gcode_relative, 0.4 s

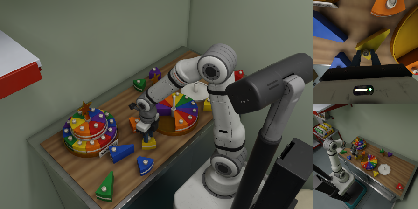R 417 76 975, 0 0 -100, 17 -98 0, 29. Base. Camera -180 646 1941, 51 -53 -68, -72 -69 0

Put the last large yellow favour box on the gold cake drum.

G91 G1 X0.1 Y-0.5 Z-2.0 A0.0 B0.0 C0.0 S14.7
